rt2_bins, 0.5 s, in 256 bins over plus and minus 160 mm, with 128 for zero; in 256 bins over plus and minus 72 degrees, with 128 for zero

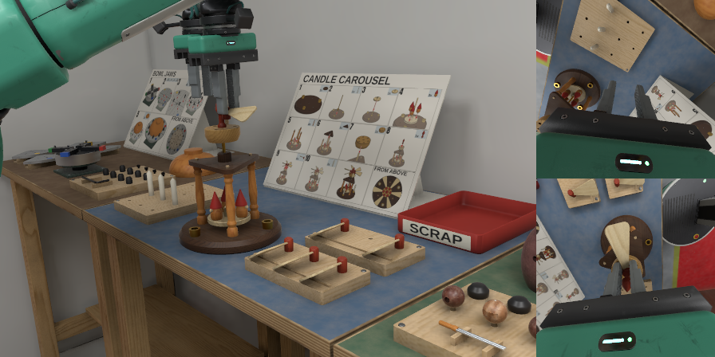R 544 -47 246, 1 -1 -100, -100 1 -1, 14. L 652 208 251, 0 0 -100, 94 35 0, 32. Base. Camera -12 -865 362, 59 77 -24, 78 -62 -6

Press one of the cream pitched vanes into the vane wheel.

0 130 127 126 128 128 128 255 128 128 128 128 128 128 182 128 128 128
